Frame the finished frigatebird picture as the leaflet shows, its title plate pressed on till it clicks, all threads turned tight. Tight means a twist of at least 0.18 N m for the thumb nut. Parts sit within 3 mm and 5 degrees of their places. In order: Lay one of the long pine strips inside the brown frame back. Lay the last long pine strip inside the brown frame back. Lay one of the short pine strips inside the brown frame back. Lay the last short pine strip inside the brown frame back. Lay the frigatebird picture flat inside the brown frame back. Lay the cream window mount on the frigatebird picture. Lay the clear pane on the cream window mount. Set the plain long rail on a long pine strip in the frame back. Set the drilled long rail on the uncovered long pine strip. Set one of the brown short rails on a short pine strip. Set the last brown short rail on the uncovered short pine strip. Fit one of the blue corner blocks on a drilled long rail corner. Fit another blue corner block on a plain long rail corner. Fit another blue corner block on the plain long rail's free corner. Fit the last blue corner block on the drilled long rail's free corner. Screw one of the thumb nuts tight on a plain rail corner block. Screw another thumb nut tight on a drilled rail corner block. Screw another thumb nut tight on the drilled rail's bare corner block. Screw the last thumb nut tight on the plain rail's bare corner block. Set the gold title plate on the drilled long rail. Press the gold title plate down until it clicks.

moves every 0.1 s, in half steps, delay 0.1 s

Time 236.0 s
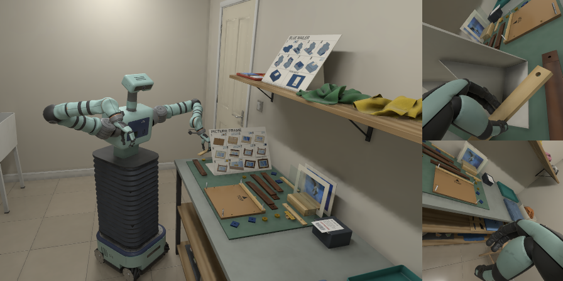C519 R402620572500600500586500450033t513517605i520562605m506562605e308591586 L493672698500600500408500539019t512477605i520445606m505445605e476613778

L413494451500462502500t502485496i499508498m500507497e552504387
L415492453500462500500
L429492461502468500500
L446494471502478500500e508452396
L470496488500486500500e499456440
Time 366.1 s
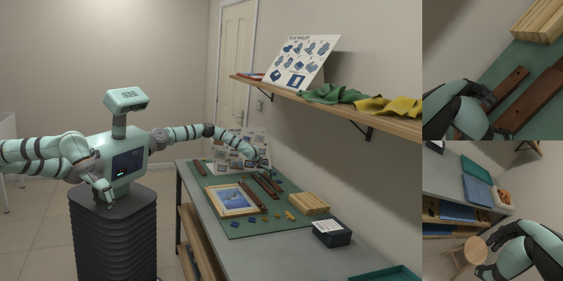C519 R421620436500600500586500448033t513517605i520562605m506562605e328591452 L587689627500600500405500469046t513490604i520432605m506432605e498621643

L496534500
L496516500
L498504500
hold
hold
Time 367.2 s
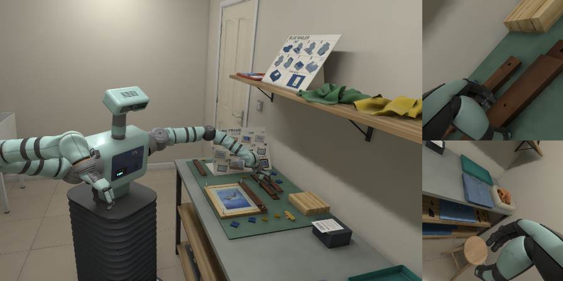C519 R421620436500600500586500448033t513517605i520562605m506562605e328591452 L587696627500600500405500469037t512486604i520436605m505437605e499623641

Lt500496500i500505500m500505500
Lt500495500i500505500m500499500
Lt501500500i500505500m500499500
Lt500496499i500502499m500502499
Lt501487497i499506498m500507498
Lt501479495i499510497m499510497
Lt502477494m499510497
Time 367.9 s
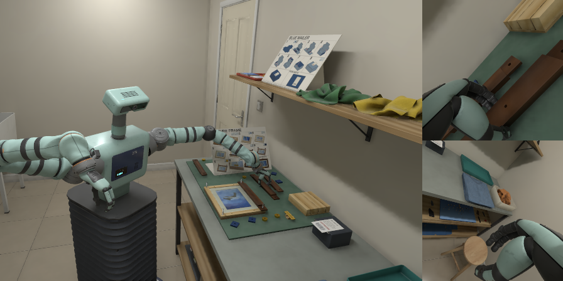C519 R421620436500600500586500448033t513517605i520562605m506562605e328591452 L587696627500600500405500469032t513485604i520440605m506440605e499623641

L498498502i499510498
Lm500510497
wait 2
L498468502
L496436500
L488412492
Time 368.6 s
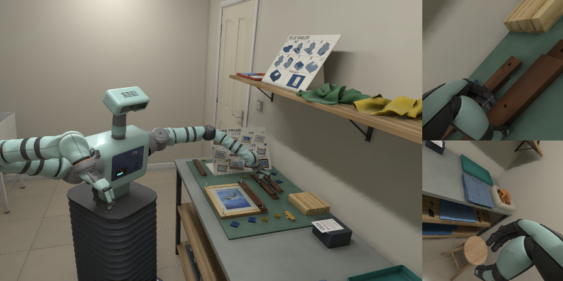C519 R422620436500600500586500448033t513517605i520562605m506562605e328591452 L587692627500600500405500469030t513484604i520440605m506440605e498619643

L474406484
L447430465
L423462447
L413484439
L409496437
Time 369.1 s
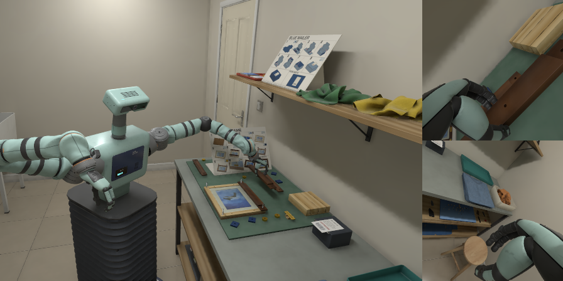C519 R421620436500600500586500448033t513517605i520562605m506562605e328591452 L574675618501600500405501469030t513484604i520440605m506440605e491609652

L409498437
L409498437
L407498435
L407498435
L409500437e512494482
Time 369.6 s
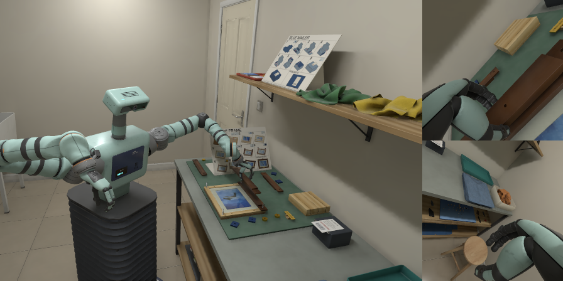C519 R421620436500600500586500448033t513517605i520562605m506562605e328591452 L550675601501600500405501469030t513484604i520440605m506440605e489607653

L409500437e516496480
L407498435
L407500435
L409500437
L411500439
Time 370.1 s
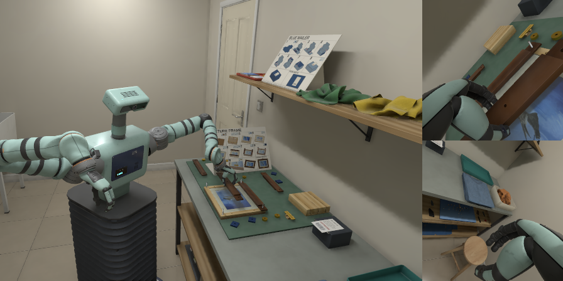C519 R421620436500600500586500448033t513517605i520562605m506562605e328590451 L526676583501600500405501469030t513484604i520440605m506440605e495608645

L425500449
L445498463
L468498482
hold
hold
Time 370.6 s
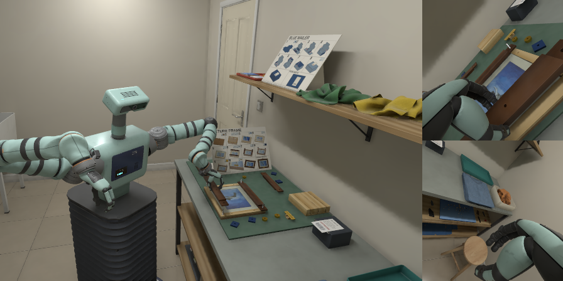C519 R421620436500600500586500448033t513517605i520562605m506562605e328590452 L511676573500600500405500469030t513484604i520440605m506440605e501609636

L498496502500502500500
L498496500
L498500500
L500518500
L500532502502500498500
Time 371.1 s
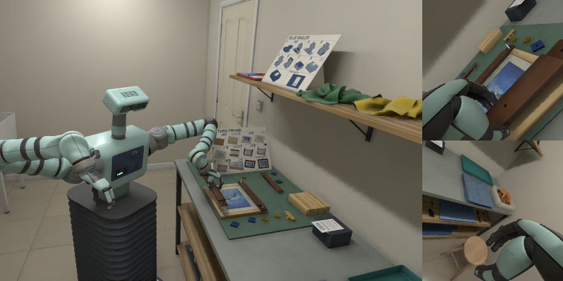C519 R421620436500600500586500448033t513517605i520562605m506562605e328590452 L511677573500600500405500470030t513484604i520440605m506440605e501610636

L500522502
hold
hold
hold
hold
hold
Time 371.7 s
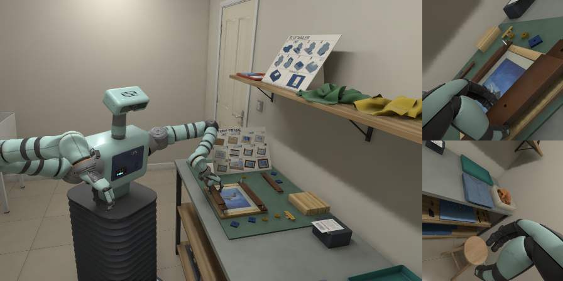C519 R421620436500600500586500448033t513517605i520562605m506562605e328590452 L511681573501600501405501470030t513484604i520440605m506440605e502612634

L500498502
hold
hold
L498496502
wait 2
L498498502
L498500502
L498500502
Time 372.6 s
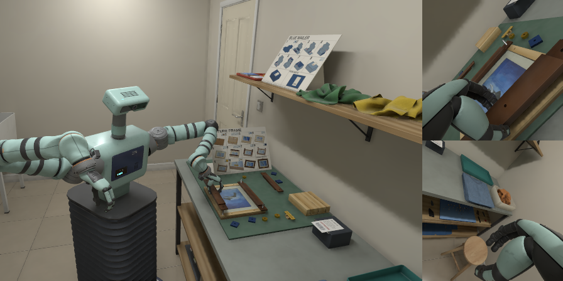C519 R421620436500600500586500448033t513517605i520562605m506562605e328590452 L511681574501600501405501470030t513484604i520440605m506440605e502612635

L498500502
L498502502
L500502502
L502500502
L504498502
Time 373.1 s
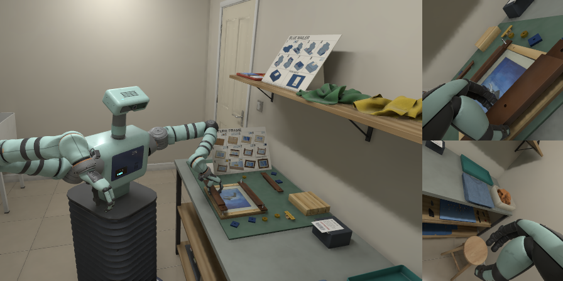C519 R421620436500600500586500448033t513517605i520562605m506562605e328590452 L512683574501600501405501470030t513484604i520440605m506440605e502613635

L500498502
L494498500
L490498500
L490496502
L496496504
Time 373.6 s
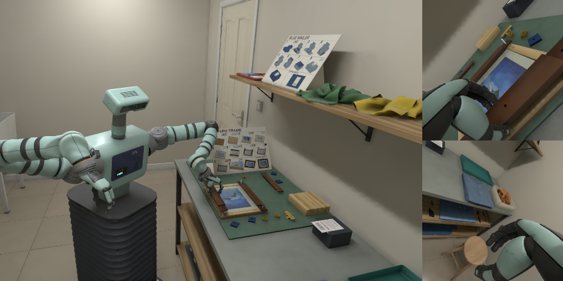C519 R421620436500600500586500448033t513517605i520562605m506562605e328590452 L511683573501600501405501470030t513483604i520440605m506440605e502613634

L502498504t501480495i498512497m499512495
L504498502
hold
L500500500
L498500500
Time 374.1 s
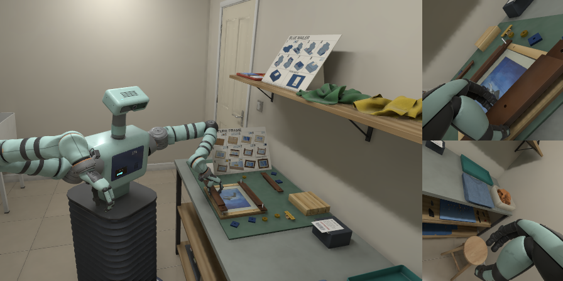C519 R421620436500600500586500448033t513517605i520562605m506562605e328590452 L512683574501600501405501470030t512484604i519441605m505441604e502613635

hold
hold
hold
L498490502
L498484502498500500500
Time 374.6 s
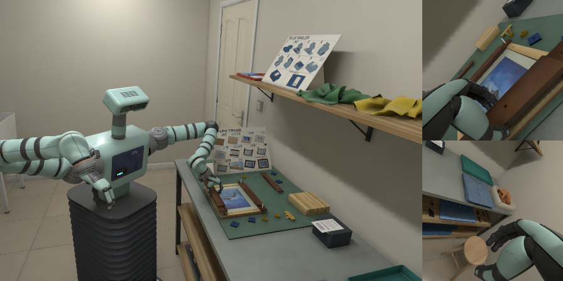C519 R421620436500600500586500448033t513517605i520562605m506562605e328590452 L511683574501600501405501470030t512484604i519441605m505441604e502613635

L498486502496500500500
L498490502494500500500t502478495m500510497
hold
hold
hold
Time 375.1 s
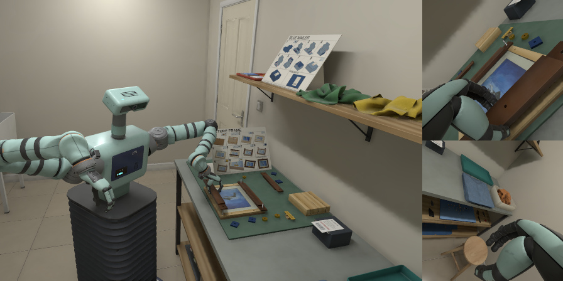C519 R421620436500600500586500448033t513517605i520562605m506562605e328590452 L511681574501600498405500470030t512484604i519441605m505441605e501612636

L498500502
L498500502502500502500
L498500500
L500502500
L500502502
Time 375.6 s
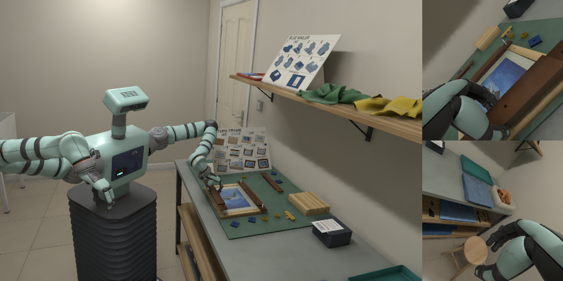C519 R421620436500600500586500448033t513517605i520562605m506562605e328590452 L511682574500600499405500470030t512484604i519441605m505441605e501612636

L498500502
L502498502
L504498502
L500498500
L496498500
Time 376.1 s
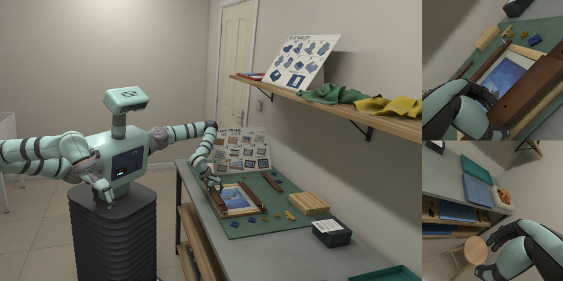C519 R421620436500600500586500448033t513517605i520562605m506562605e328590452 L512683574500600499405500470030t512484604i519441605m505441605e501613636

L492498500
L490498502
L496498504
L500498504
L502498502
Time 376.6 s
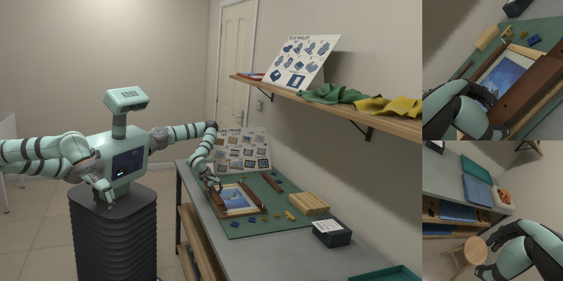C519 R421620436500600500586500448033t513517605i520562605m506562605e328590452 L511683574500600499405500470030t512484605i520440605m505440605e501613636

hold
L500500500
L498500500
hold
hold
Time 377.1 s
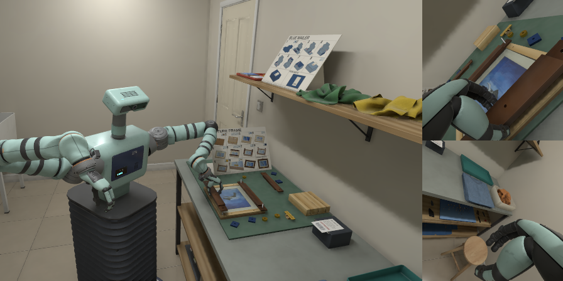C519 R421620436500600500586500448033t513517605i520562605m506562605e328590452 L511684574500600499405500470030t512484605i520441605m505440605e501613636

L496508500
L496522500502500500500
L496530502
L496530502t501484496i500508498m500509497
L498516500t500495499i500503499m500503499
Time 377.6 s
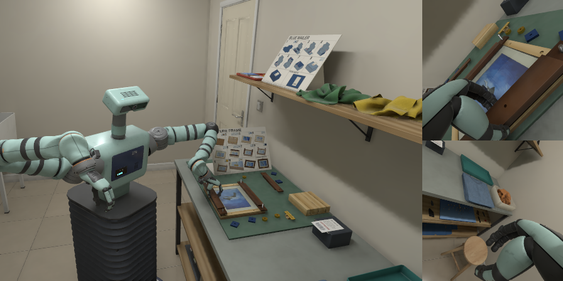C519 R421620436500600500586500448033t513517605i520562605m506562605e328590452 L511689574500600500405500470030t512483605i520440605m505440605e503617634

Lt500501500i500499500m500499500
Lt500501500m500499500
Lt500502500i499498500m500498500
L498498502t500502500i500498500m500498500
Lt500505500i500495500m500495500
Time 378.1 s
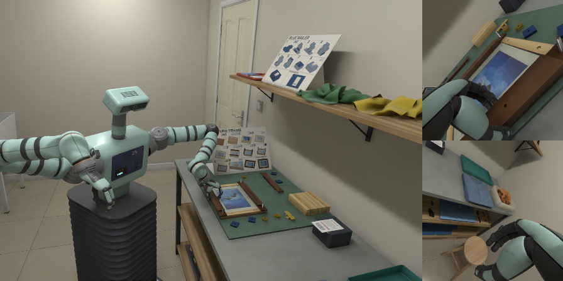C519 R421620436500600500586500448033t513517605i520562605m506562605e328590452 L511690573500600500405500470035t512486604i520438605m506438605e503618634

Lt500504500i500495500m500495500
Lt500502500i500496500
hold
hold
hold
L498480502
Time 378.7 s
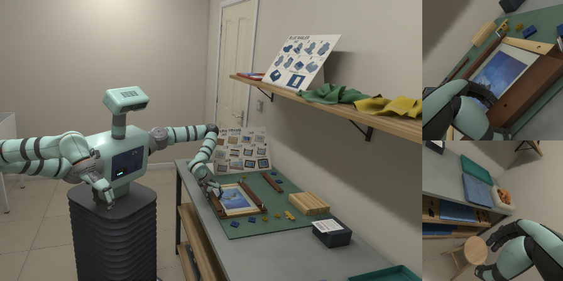C519 R421620436500600500586500448033t513517605i520562605m506562605e328590452 L511691574500600500405500470044t512489605i520433605m506432605e503618634

L498460502
L498446502
L498440500
L500448500
L500460502
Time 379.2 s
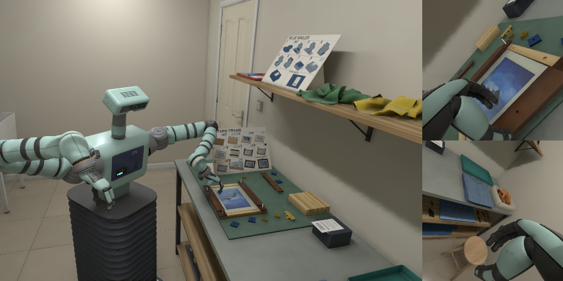C519 R421620436500600500586500448033t513517605i520562605m506562605e328590452 L511679573500600500405500470044t512489605i520433605m506432605e501610636

L498478502
hold
hold
hold
B500499505
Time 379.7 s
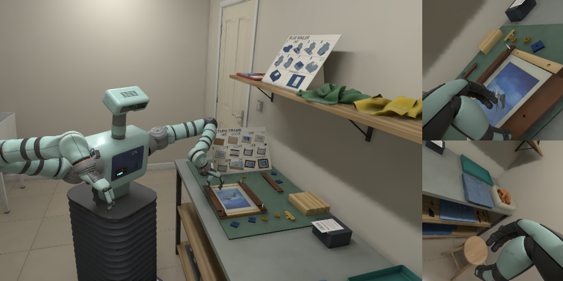C519 R421620436500600500586500448033t513517605i520562605m506562605e328590452 L511675573500600500405500470044t512489605i520433605m506432605e500609637

B500498515
B501497526
B502496535
B502495544
B502494553
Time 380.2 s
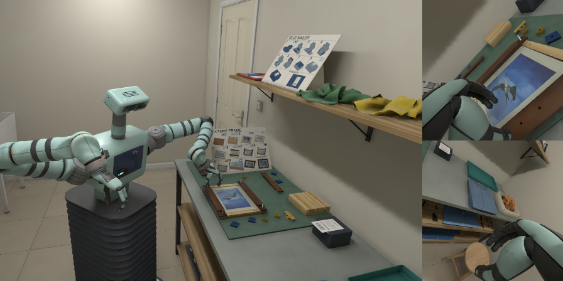C519 R435620439500600500591500458033t513517605i520562605m506562605e341591444 L509675585500600500408500460044t512489605i520433605m506432605e492609647

B503493561
B503492567
B503491572
B503491576
B504491578
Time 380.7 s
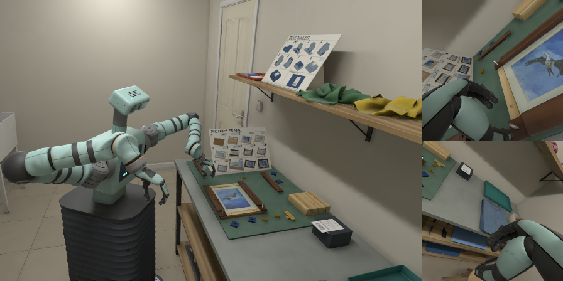C519 R465620451500600500598500483033t513517605i520562605m506562605e373590432 L499675612500600500422500438044t512489605i520433605m506432605e467609667

B504491579
B503491578
B503491576
B503491573
B503492568
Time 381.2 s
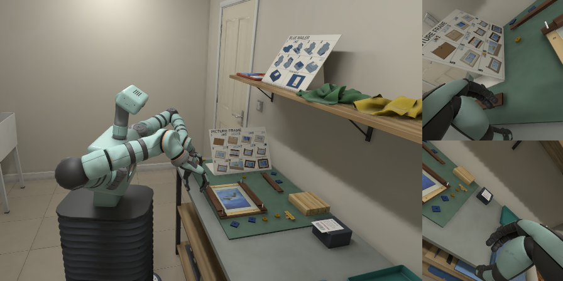C519 R494620475500600500599500512033t513517605i520562605m506562605e411590430 L480675638500600500443500418044t512489605i520433605m506432605e433609681

B503493561
B503494554
B502494546
B501495536
B501497526
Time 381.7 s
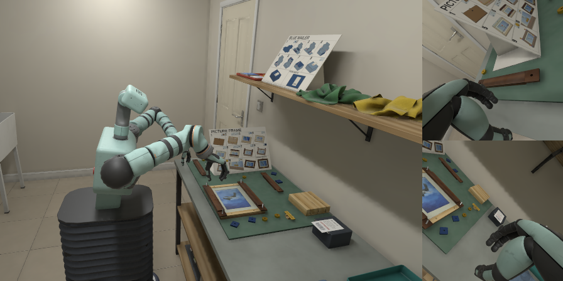C519 R510620494500600500595500531033t513517605i520562605m506562605e437590434 L464675652500600500460500408044t512489605i520433605m506432605e409609685

B501498516
hold
hold
hold
hold
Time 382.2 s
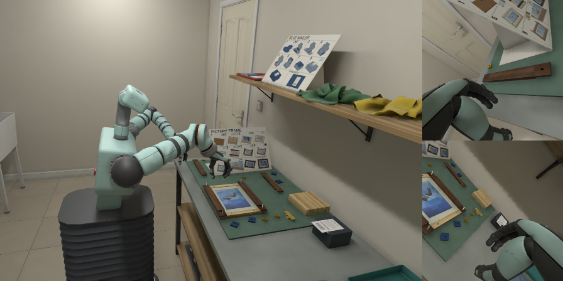C519 R511620497500600500594500534033t513517605i520562605m506562605e441590435 L462675654500600500463500407044t512489605i520433605m506432605e406609685

L508500512500510500500t501501500i500499500m500499500
L520502524500522500500
L528502532500530500500
L533504536500534498500
L535504541500536498500
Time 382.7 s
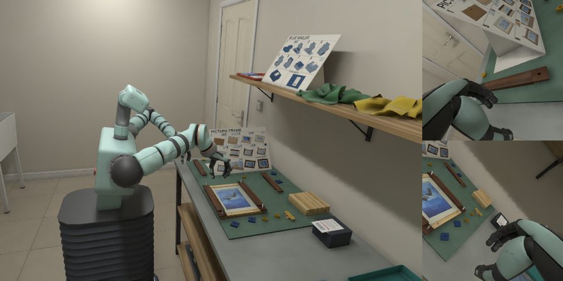C519 R511620497500600500594500533033t513517605i520562605m506562605e440590435 L468677660500600500444500417045t513490605i520432605m506432605e400610687

L535504543500538498500
L535504541500538498500
L535504541500538498500
L537504541500538498500
L535504541500538500500
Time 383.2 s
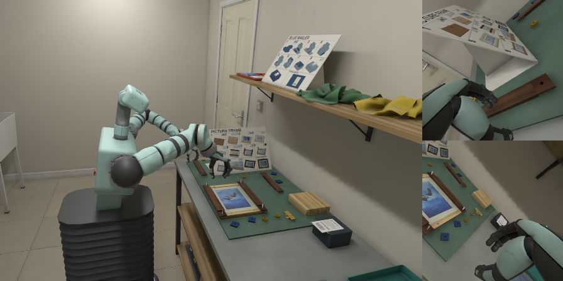C519 R511620497500600500594500533033t513517605i520562605m506562605e440590435 L478679671500600500419500442046t513490605i520432605m506432605e394611688

L535504541500538500500
L535504539500536498500
L528502532500530498500
L520500524500522498500
L510500512500512498500
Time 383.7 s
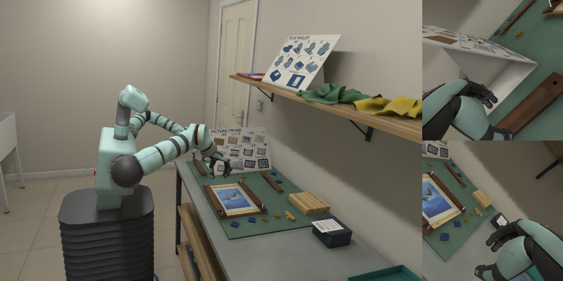C519 R511620497500600500594500533033t513517605i520562605m506562605e440590435 L487680681500600500405500468046t513490605i520432605m506432605e395613688

L502498502
hold
hold
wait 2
L498520498
L498544498
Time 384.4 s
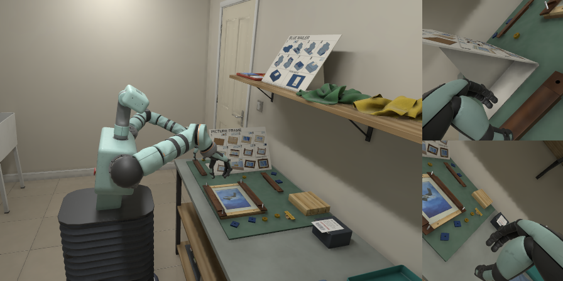C519 R511620497500600500594500533033t513517605i520562605m506562605e440590435 L487681681500600500405500470046t513490605i520432605m506432605e396614688

L500552498502500500500
L500548498
L498542500e518516498
L498534500e516516498
L498516500500500500500
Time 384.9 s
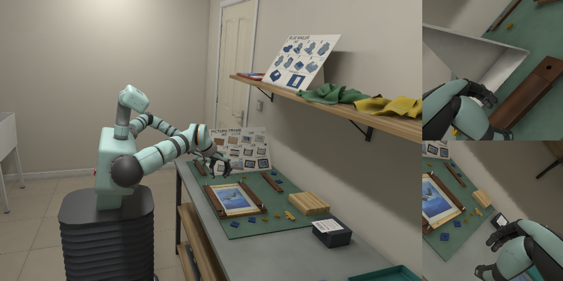C519 R511620497500600500594500533033t513517605i520562605m506562605e440590435 L488694681500600500405500470046t513490605i520432605m506432605e399619688

L498504498
hold
hold
Lt500497500i501503500m500502500
Lt500495500i500505500m500505500
hold
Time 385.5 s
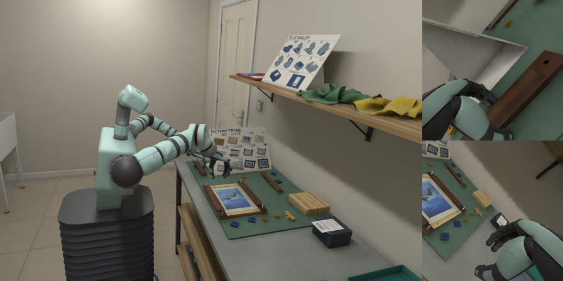C519 R511620497500600500594500533033t513517605i520562605m506562605e441591435 L488696681500600500405500470045t513490604i520432605m506432605e400620688

Lt500495500i500505500m500505500
Lt500495500i500505500m500505500
Li500505500m500505500
Lt500495500i500505500m500505500
Lt500495500i500505500m500505500
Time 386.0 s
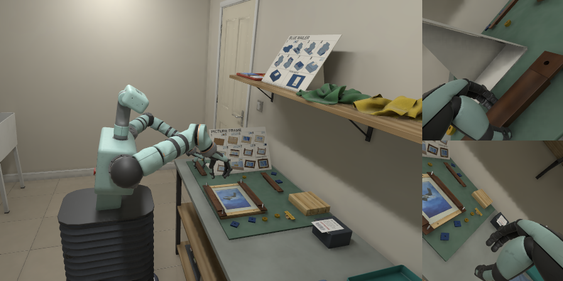C519 R511620497500600500594500533033t513517605i520562605m506562605e441591435 L488696681500600500405500470036t512487605i520437605m506440605e400620688

Lt500499500i500505500m500499500
Li500506500
Li500506500
Lt501493499i500503499m500504499
Lt501484497i499506498m500508498
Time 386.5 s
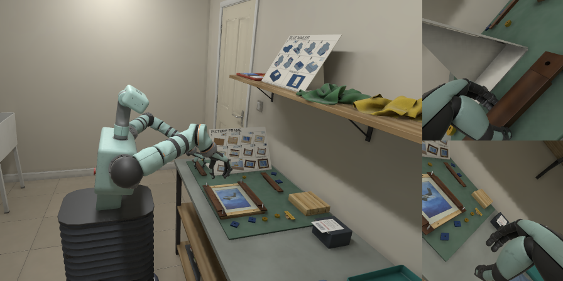C519 R511620497500600500594500533033t513517605i520562605m506562605e441591435 L488695681500600500405500470034t512487605i520441606m506439605e400620688

Lt502477495i498510497m499511497
Lt502476494i498511497
Li499512497m499511497
hold
hold
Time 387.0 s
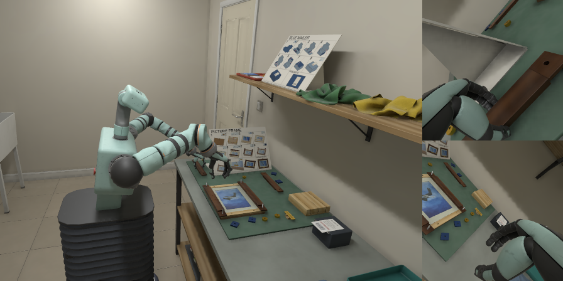C519 R511620497500600500594500533033t513517605i520562605m506562605e441591435 L488696681500600500405500470030t513485604i520442605m505442605e400620688

hold
L498472500
L498440500
L498412498
L496400492500502500500
L490420470500512500500
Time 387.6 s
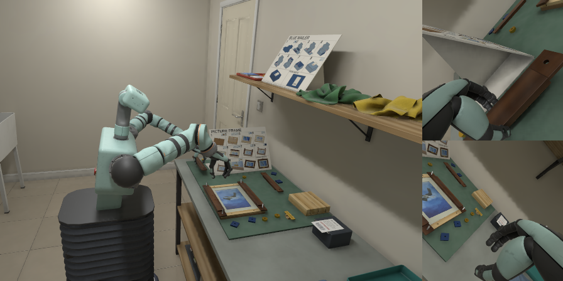C519 R511620497500600500594500533033t513517605i520562605m506562605e440590435 L488682681500600500405500470030t513485604i520442605m505442605e396612688

L485452446500524500500
L485470432500532500500
L485476426500536502500
L485478422500536502500
L485480422498536500500
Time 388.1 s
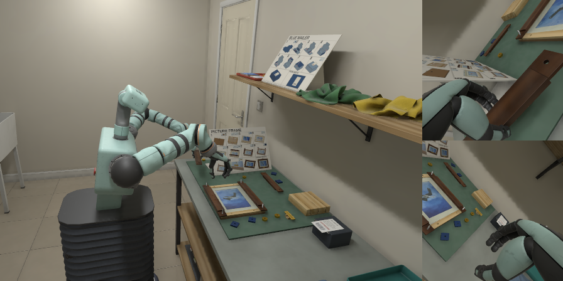C519 R511620497500600500594500533033t513517605i520562605m506562605e441590435 L484671664500600501400500495030t513485604i520442605m505442605e393609687

L485480422498538500500
L485478422500538500500
L485478422500538500500e518490496
L489480424498538500500
L499484430498536500500
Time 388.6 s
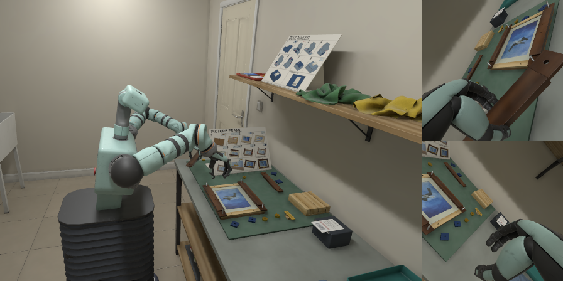C519 R511620497500600500594500533033t513517605i520562605m506562605e441591435 L481666643500600501405500530030t513485604i520442605m505442605e397607687

L513492436498536502500
L533500448500536502500
L551508459500536500500
L565514465498536498500
L570516469498536500500
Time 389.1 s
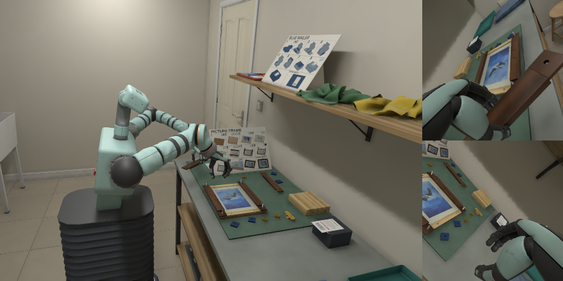C519 R511620497500600500594500533033t513517605i520562605m506562605e441591435 L489666629499600501420499560030t513485604i520442605m505442605e414613683

L572518473500536500500
L572518473500536498500
L572518471500536498500
L572518471500536498500
L572518473500536498500
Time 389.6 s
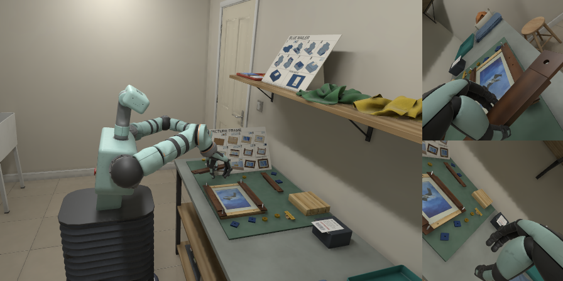C519 R511620497500600500594500533033t513517605i520562605m506562605e440590435 L510672621499600500446499584030t513485604i520442605m505442605e437624671

L568518475500534498500
L556514479502528498500
L540510485502520498500
L520502492502510498500
Lt501477494m500511495
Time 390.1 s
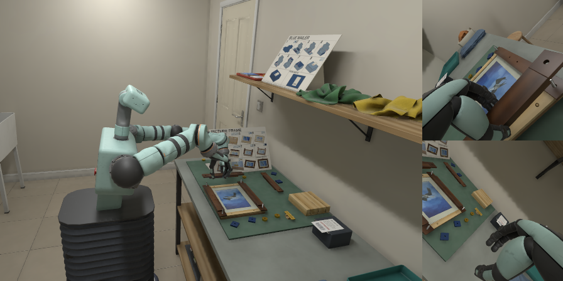C519 R512620497500600500594500533033t513517605i520562605m506562605e440590435 L526677614499600500470500595030t513485604i520442605m505442605e451629654

L496496502500500498500
hold
L498500502
L498512500500500498500
L498522500500500496500
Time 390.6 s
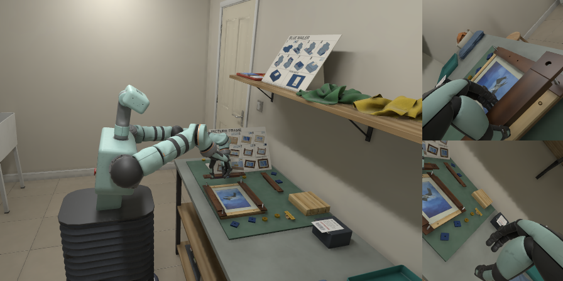C519 R511620497500600500594500533033t513517605i520562605m506562605e440590435 L526677614500600500470500595030t512485604i521442605m506442605e451630654

L496524500500500496500
L496522500498500496500
L496512500
hold
hold
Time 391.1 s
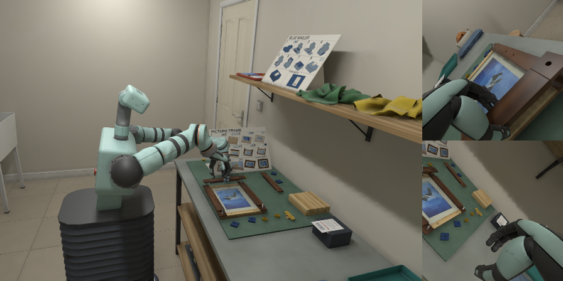C519 R511620497500600500594500533033t513517605i520562605m506562605e440590435 L526683614503600499470501596030t512485604i521442605m506442605e450634655

hold
hold
hold
L496496504
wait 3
L498500500500498502500
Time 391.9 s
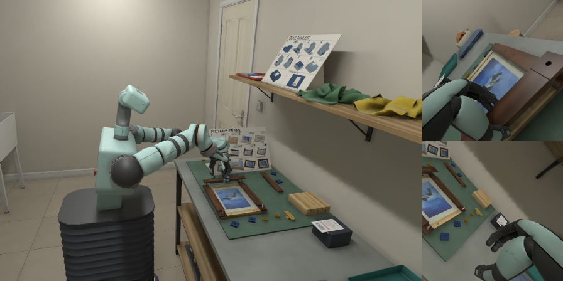C519 R511620497500600500594500533033t513517605i520562605m506562605e440590435 L526683614503600500470501596030t512485604i521442605m506442605e450634655

L498502498498496504500
L498500500
L498500502500498500500
L498502500
Lt503477494i498511497
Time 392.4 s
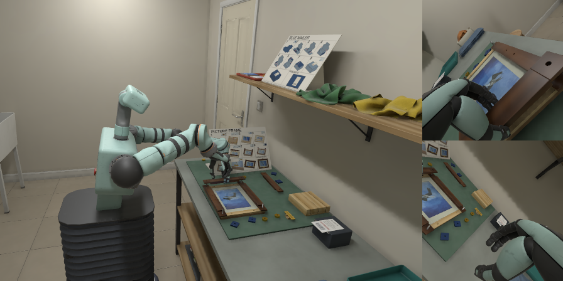C519 R511620497500600500594500533033t513517605i520562605m506562605e440590435 L526684614501600499468501595030t512485604i521442605m506442605e450634654

L496498504
L496498506
L498498504
L498498500
L498498496
